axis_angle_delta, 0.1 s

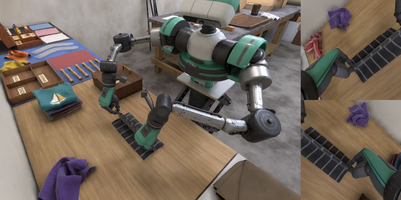R 513 -135 78, -39 9 -92, 92 14 -38, 0, tips 15 43 122, 16 56 124, 6 45 63, -10 43 56, -22 42 51. L 517 104 77, -38 -8 -92, -91 19 36, 0, tips 16 -44 122, 17 -55 124, 7 -45 63, -10 -43 56, -22 -42 51. Base. Camera 798 430 641, -52 -58 -63, -75 66 0

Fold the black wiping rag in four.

right position: 1.3 0.0 -2.0; rotation: 0.08 1.00 0.00 2.5; thumb: 0.7 3.6 -2.3; index: 0.9 -4.0 -2.6; middle: 0.0 0.0 0.0; ring: 0.0 0.0 0.0; little: 0.0 0.0 0.0
left position: 1.4 -0.1 -2.0; rotation: 0.08 1.00 0.00 2.5; thumb: 0.5 -3.5 -2.3; index: 0.8 3.7 -2.5; middle: 0.0 0.1 0.1; ring: 0.0 0.0 0.0; little: 0.0 0.0 0.0
base: 0.0 0.0 0.0
